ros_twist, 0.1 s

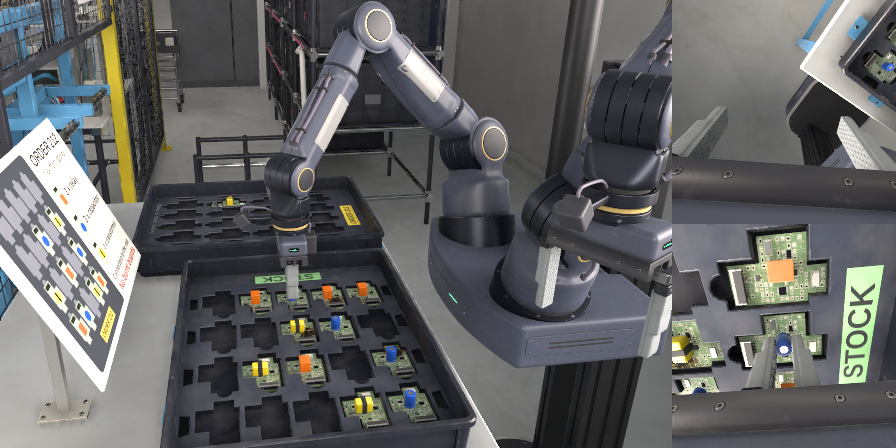R 462 -28 54, 0 0 -100, 0 -100 0, 15. L 187 485 275, 0 -1 -100, 48 -88 0, 110. Base. Camera 554 1011 624, -15 -91 -39, -99 16 1

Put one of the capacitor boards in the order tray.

right_twist: {linear: {x: 0.002, y: -0.001, z: 0.032}, angular: {x: 0.00, y: 0.00, z: 0.00}}
right_gripper: {position: 0.009}
left_twist: {linear: {x: 0.000, y: 0.000, z: 0.000}, angular: {x: 0.00, y: 0.00, z: 0.00}}
left_gripper: {position: 0.110}
cmd_vel: {linear: {x: 0.000, y: 0.000}, angular: {z: 0.00}}
